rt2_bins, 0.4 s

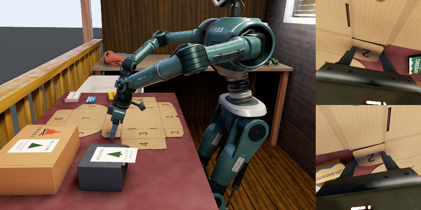R 556 -193 18, 29 8 -95, 0 100 8, 72. L 572 180 18, 28 -11 -95, 10 99 -9, 72. Base. Camera 523 1174 476, -12 -94 -33, -99 13 1

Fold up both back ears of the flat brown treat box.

0 130 133 148 128 127 114 94 129 123 148 129 127 143 93 128 128 128
